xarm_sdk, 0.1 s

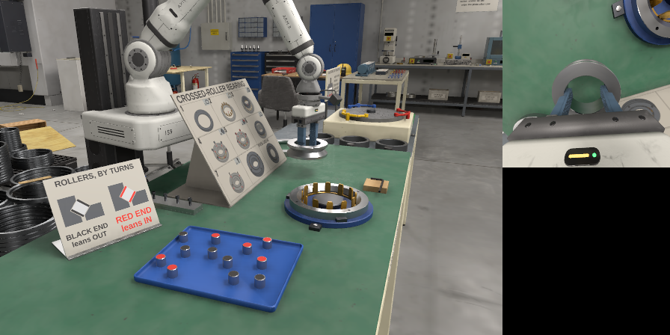R 519 176 89, 0 0 -100, -7 -100 0, 53. Base. Camera 1012 -834 389, -54 78 -31, 83 56 -1
arm.set_servo_cartesian([518.5, 176.0, 89.0, -179.9, 0.1, -4.2])
arm.set_gripper_position(409)
base.move(0.0, 0.0, 0.0)

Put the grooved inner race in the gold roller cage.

arm.set_servo_cartesian([550.1, 135.7, 93.7, -179.9, 0.1, -4.3])
arm.set_gripper_position(498)
